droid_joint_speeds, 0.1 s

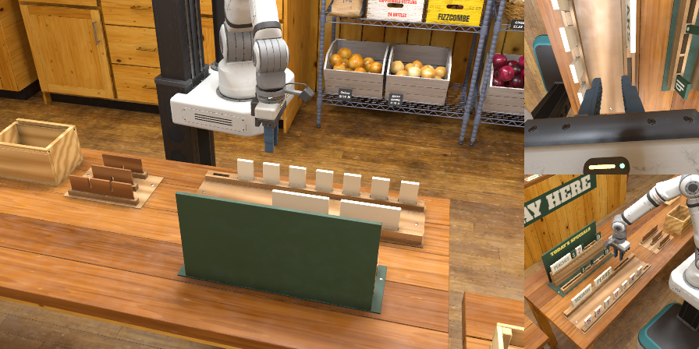R joints 57 18 120 0 42 -63, 300 -367 195, 0 -1 -100, 11 -99 1, 26. Torso joints 546. Base. Camera 735 -1455 885, -32 77 -55, 93 38 -2

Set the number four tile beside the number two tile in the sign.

[-0.08, -0.11, 0.62, 0.00, -0.51, 0.09, 0.76, 0.000, 0.000, 0.000, 0.00]
